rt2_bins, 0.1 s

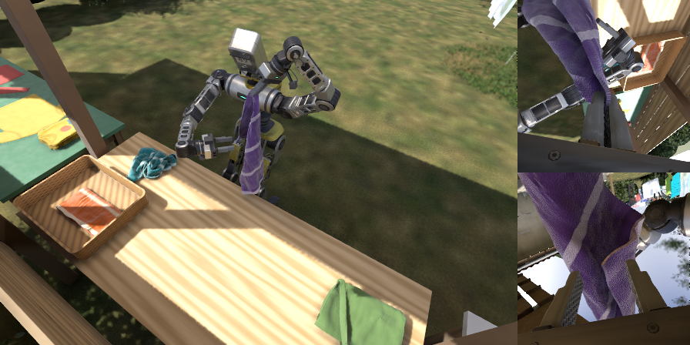R 421 130 1136, -73 68 0, -68 -73 0, 50. L 361 208 1393, 30 -49 -82, 90 -15 42, 3. Base. Camera 1099 672 1936, -57 -32 -75, -55 84 6

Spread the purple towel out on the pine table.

0 122 130 128 128 128 128 140 128 128 128 128 128 128 246 128 128 128
